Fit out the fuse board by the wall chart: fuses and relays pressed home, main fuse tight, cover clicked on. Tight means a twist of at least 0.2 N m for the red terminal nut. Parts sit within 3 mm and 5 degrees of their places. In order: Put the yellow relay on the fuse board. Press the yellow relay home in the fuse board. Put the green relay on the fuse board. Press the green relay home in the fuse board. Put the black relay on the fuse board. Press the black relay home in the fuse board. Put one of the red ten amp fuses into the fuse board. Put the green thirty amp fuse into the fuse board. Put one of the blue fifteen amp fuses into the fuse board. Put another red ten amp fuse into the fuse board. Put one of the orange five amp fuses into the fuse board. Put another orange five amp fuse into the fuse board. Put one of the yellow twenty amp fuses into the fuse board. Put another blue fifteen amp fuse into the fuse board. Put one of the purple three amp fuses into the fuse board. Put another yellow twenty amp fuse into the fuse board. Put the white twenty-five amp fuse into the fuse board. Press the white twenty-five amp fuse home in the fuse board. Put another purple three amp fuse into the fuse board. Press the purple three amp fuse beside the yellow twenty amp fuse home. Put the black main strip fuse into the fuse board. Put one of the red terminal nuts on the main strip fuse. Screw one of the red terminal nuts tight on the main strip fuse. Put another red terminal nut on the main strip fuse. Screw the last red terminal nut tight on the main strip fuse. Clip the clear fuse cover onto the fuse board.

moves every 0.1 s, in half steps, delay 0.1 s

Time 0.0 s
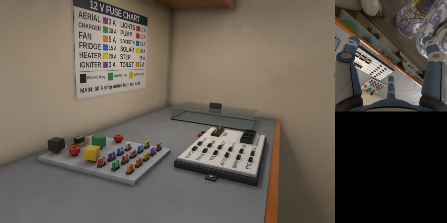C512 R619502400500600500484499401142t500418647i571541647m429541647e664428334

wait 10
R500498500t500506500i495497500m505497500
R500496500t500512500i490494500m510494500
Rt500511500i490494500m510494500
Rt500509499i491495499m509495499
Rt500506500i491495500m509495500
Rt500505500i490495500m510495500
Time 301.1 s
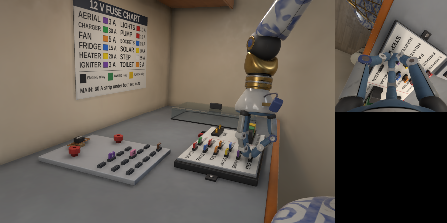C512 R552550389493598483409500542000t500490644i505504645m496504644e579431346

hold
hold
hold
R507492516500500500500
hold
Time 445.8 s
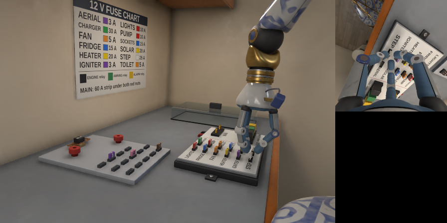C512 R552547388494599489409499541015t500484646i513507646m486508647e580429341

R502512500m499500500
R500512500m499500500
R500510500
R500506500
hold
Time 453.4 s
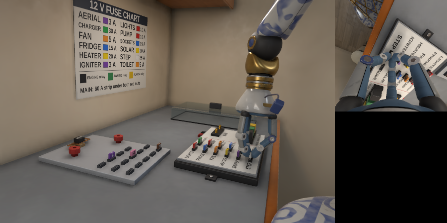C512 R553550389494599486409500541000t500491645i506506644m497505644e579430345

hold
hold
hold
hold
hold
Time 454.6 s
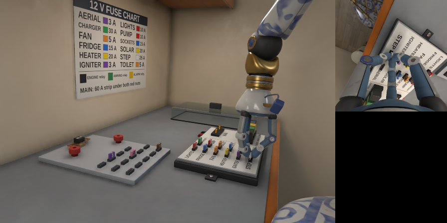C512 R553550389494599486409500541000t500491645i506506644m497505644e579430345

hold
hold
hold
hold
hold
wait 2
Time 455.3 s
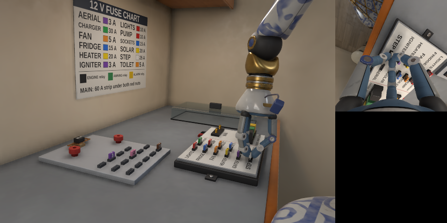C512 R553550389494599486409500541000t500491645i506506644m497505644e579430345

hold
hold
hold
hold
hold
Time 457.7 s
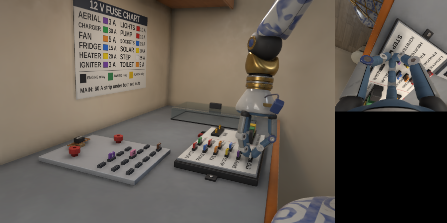C512 R553550389494599486409500541000t500491645i506506645m497505644e579430346

hold
hold
hold
Rt500534472
hold
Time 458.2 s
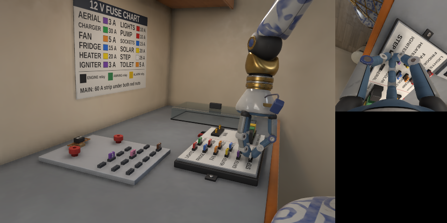C512 R553550389494599486409500541000t500491645i506506645m497505644e579430346

hold
R506492518502500502500
hold
R508492518502500500500
hold
hold
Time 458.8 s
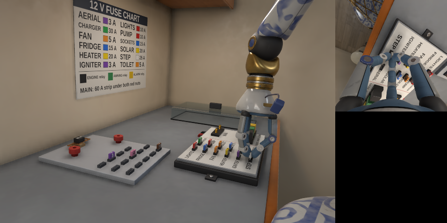C512 R553550389493599485409500541000t500491645i506506645m497505644e579430346

hold
R506492518
hold
hold
hold
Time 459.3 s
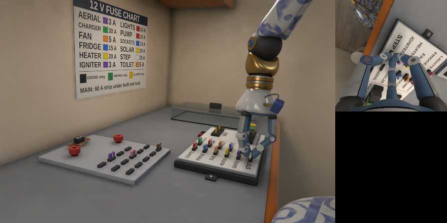C512 R553550389493599485409500541000t500491645i506506645m497505644e579431346

hold
hold
hold
hold
hold
hold
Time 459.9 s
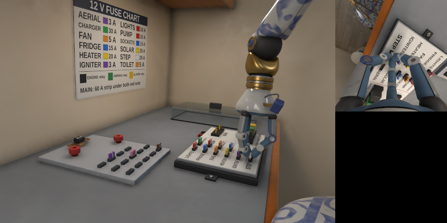C512 R553550389493599485409500541000t500491645i506506645m497505644e579431346

hold
hold
hold
hold
hold
hold
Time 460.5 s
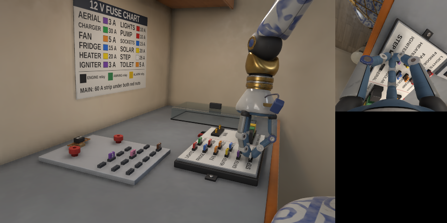C512 R553550389493599485409500541000t500491645i506506645m497505644e579431346

hold
hold
hold
hold
hold
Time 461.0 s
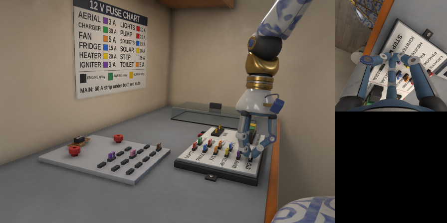C512 R553550389493599485409500541000t500491645i506506645m497505644e579431346

hold
hold
hold
hold
hold
R506492518502500502500
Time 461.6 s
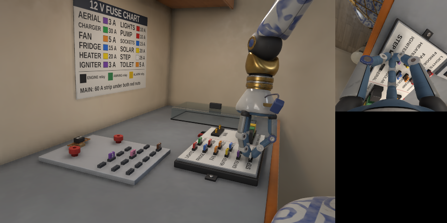C512 R553550389493599485409500541000t500491645i506506645m497505644e579431346

hold
R506492518502500500500
hold
hold
hold
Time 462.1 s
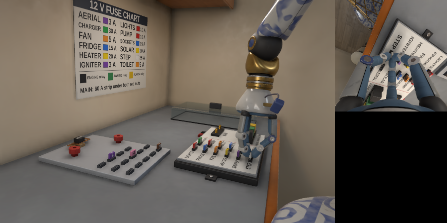C512 R553550389493599485409500541000t500491645i506506645m497505644e579431346

hold
hold
hold
hold
hold
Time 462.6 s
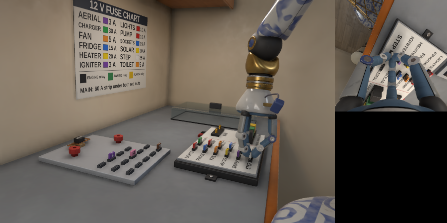C512 R553550389493599485409500541000t500491645i506506645m497505644e579431346

hold
R508492520
hold
Ri463477457
hold
hold
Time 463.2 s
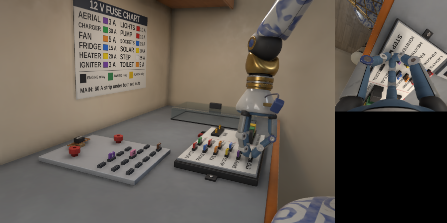C512 R553550389493599485409500541000t500491645i506506645m497505644e579431346

hold
hold
hold
hold
hold
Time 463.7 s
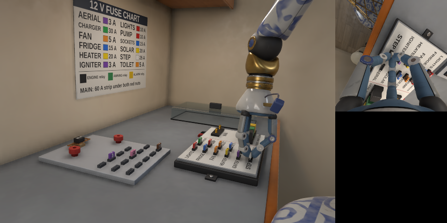C512 R553550389493599485409500541000t500491645i506506645m497505644e579431346

hold
hold
hold
hold
hold
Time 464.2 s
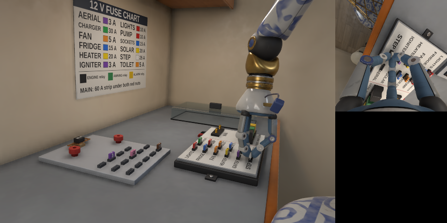C512 R553550389493599485409500541000t500491645i506506645m497505644e579431346

hold
hold
R506492518502500500500
hold
hold
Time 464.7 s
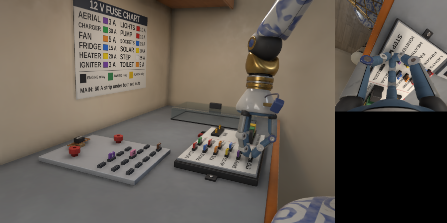C512 R553550389493599484409500542000t500491645i506506645m497505644e579431346

hold
hold
hold
R506492518502498502500
hold
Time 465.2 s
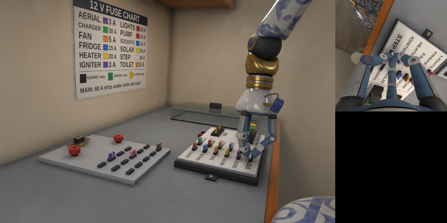C512 R553550389493599484409500542000t500491645i506506645m497505644e579431347

hold
Rm534477458
hold
hold
hold
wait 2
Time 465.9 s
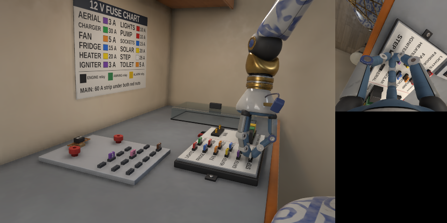C512 R553550389493598484409500541000t500491645i506506645m497505644e579431347

hold
hold
hold
hold
hold
hold
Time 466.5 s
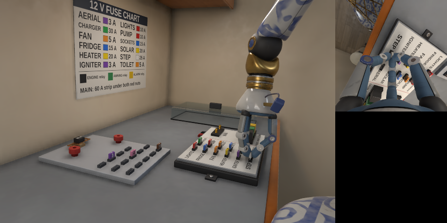C512 R553550389493598484409500541000t500491645i506506645m497505644e579431347

hold
hold
hold
hold
hold
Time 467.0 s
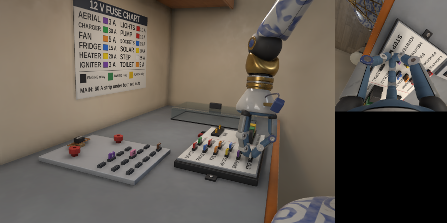C512 R553550389493598484409500541000t500491645i506506645m497505644e579431347

hold
R506492518502500500500
hold
hold
hold
hold
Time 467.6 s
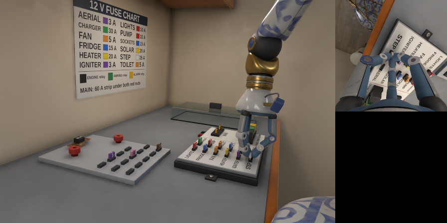C512 R553550389493598483409500541000t500491645i506506645m497505644e579431347

hold
hold
hold
hold
hold
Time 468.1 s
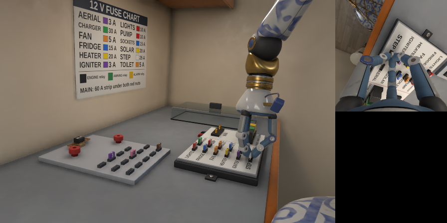C512 R553550389493598483409500541000t500491645i506506645m497505644e579431347

hold
hold
hold
R506490518
hold
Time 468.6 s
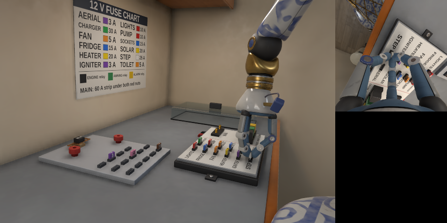C512 R553550389493598483409500541000t500491645i506506645m497505644e579431347

hold
hold
hold
R508490518
hold
hold
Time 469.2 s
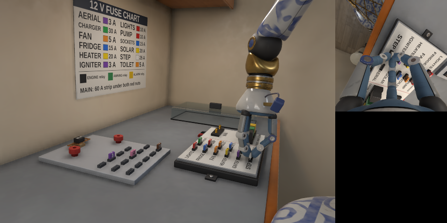C512 R553550389493598483409500541000t500491645i506506645m497505644e579431347

hold
hold
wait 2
R506490518502500502500
hold
R508490518502500500500
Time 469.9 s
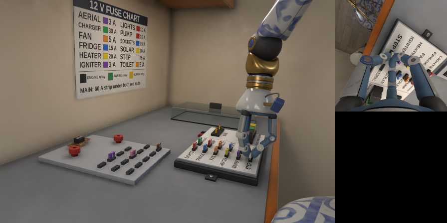C512 R553550389492598483409500541000t500491645i506506645m497505644e579431347

hold
hold
hold
R506490518
hold
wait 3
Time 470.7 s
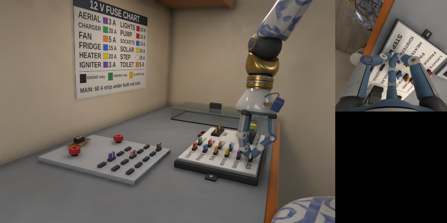C512 R553550389492598483409500541000t500491645i506506645m497505644e579431347

hold
hold
hold
hold
hold
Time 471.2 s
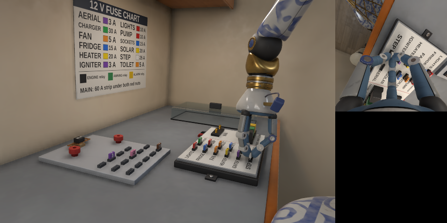C512 R553550389492598483409500541000t500491645i506506645m497505644e579431347

hold
hold
hold
hold
hold
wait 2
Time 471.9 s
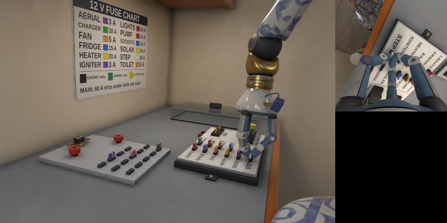C512 R553550389492598483409500541000t500491645i506506645m497505644e579431347

hold
hold
hold
hold
hold
hold
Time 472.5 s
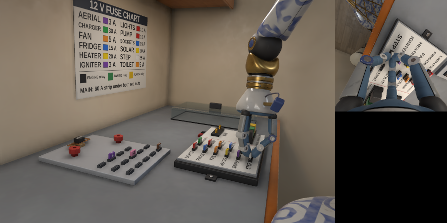C512 R553550389492598483409500541000t500491645i506506645m497505644e579431347

R506490518502500500500
hold
hold
hold
hold
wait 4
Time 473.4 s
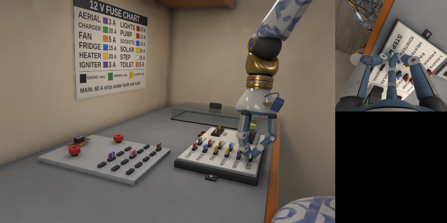C512 R553550389492598482409500541000t500491645i506506645m497505644e579431347

R508490518502500502500
hold
hold
R506490518
hold
hold
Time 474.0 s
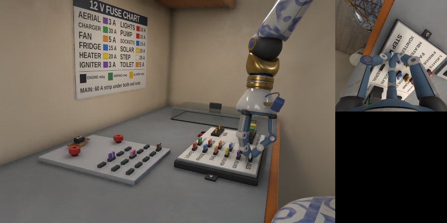C512 R553550389491598482409500541000t500491645i506506645m497505644e579431348

hold
hold
hold
hold
R505492513
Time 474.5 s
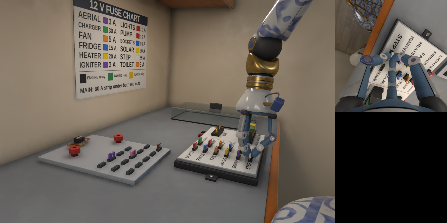C512 R553550389492598482409500541000t500491645i506506645m497505644e579431348

R502492509
R499494504
R498496500
hold
hold
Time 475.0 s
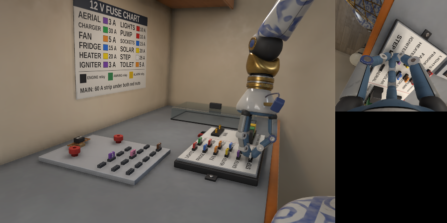C512 R553550389491598483409499542000t500491645i506506645m497505644e579431347

R500492502t500527480i470481470m529481470
R500490502t500510495i488492492m511492492
R500482500t500499500i500500501m500501500
R500474500i501501500m500501500
R500472500t500499499i501501499m500501499
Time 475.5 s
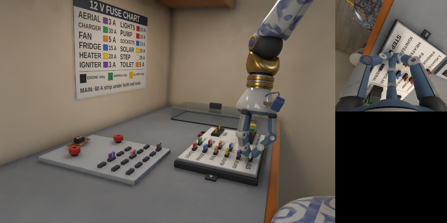C512 R553549389491598483409499541002t500489646i506506645m495506645e579430346

R500480500t500495500i504502499m495503500
Rt500494501i506502501m492503501
Rt500495501i506502501
R500500500t500497501m494501501
Ri503501501
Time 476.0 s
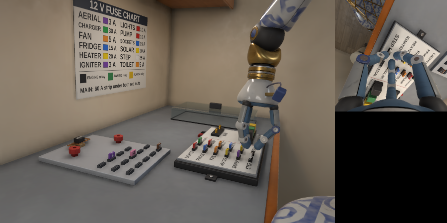C512 R553545389491598483409499541014t500484646i513508646m488508646e580429343

Rt500499500
Rt500499500
hold
hold
R500502500
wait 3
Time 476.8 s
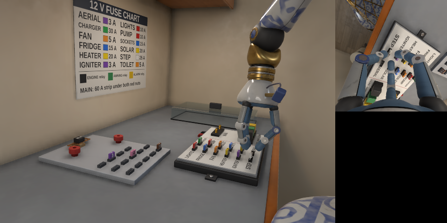C512 R553545389491598483409499541019t500482646i515509647m485509646e580430343

R487498495496500501500t500494500i505503500m495503500
R475500493493500503500t500491500i508504500m492505500
R465502491491500504500
R465502492489500506500
R477506495i502501500
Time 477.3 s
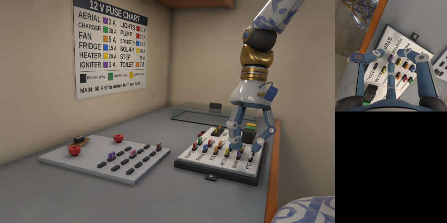C512 R547545387489597478409499541035t500474646i522513647m478513646e579430345

R488514497
R496516499
R500516500
hold
hold
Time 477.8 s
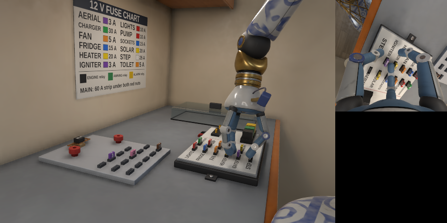C512 R545549387488596475409499541037t500473646i523513647m477513646e577432349

R500500500m499501501
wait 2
R501500504
R503500507m499502501
R503500507
R503500507m499501500
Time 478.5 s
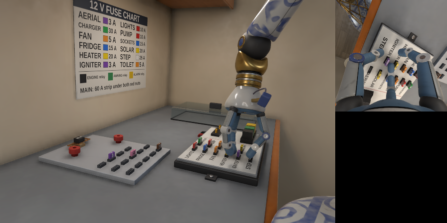C512 R545549387488596476409499541038t500473646i523513647m477514647e577432350

R503500507m500500499
R503500507
R505500507
R504500509
R506500511
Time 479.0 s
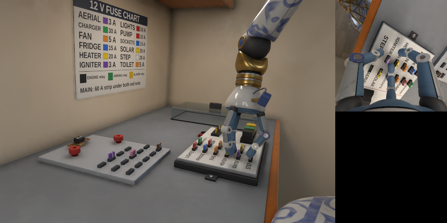C512 R545549388488596475409499541038t500473646i523513647m477514646e577432350

R506500511
R506500511
hold
Rt500499500
hold
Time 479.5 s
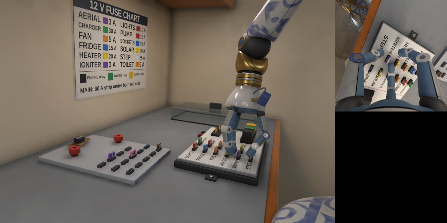C512 R545549389488596475409500542038t500474646i523513647m477514646e577432351

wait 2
Rt500499501
hold
R507500514
R507500514t500498501
R509500516t500497500
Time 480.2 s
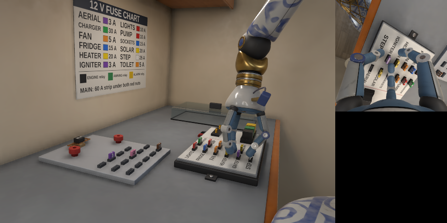C512 R545549389488596475409500542037t500474647i523513647m477514646e577432351

Rt500497500
R510502519502496500500
R510502521
R511500523
Rt500496501
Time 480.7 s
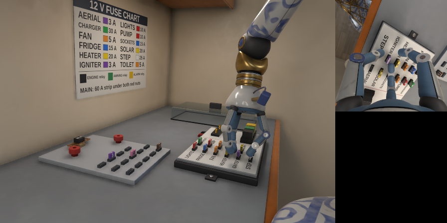C512 R546549389488596474409500542037t500474646i523513647m477514646e577433352

R513502525
R513502527
R512502529
R514502530t500496501
R516504532t500496501
R516504532
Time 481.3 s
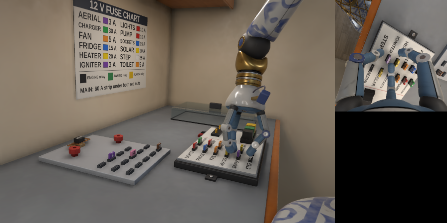C512 R546548389488596473410500543038t500474646i523513647m477514646e577433352

hold
R516504532
Rt500495501
hold
hold
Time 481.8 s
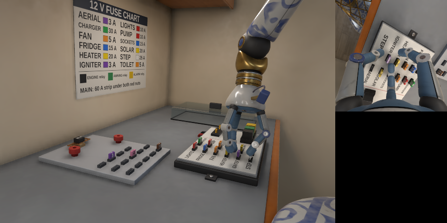C512 R546548389487595473410501544038t500474646i523513647m477514646e577433352

hold
hold
Rt500495502
hold
hold
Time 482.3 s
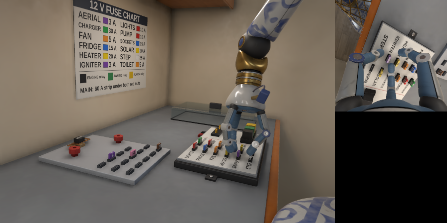C512 R546548389487595473410501544038t500473646i523513647m477514646e577433352

hold
Rt500494502
hold
hold
hold
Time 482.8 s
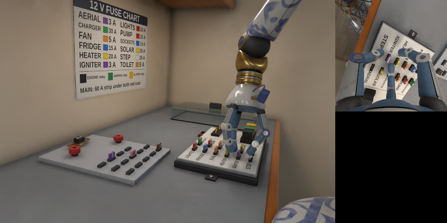C512 R546548389488595473410501544038t500474647i523513647m477514646e577433352

hold
hold
hold
Rt500493501
hold
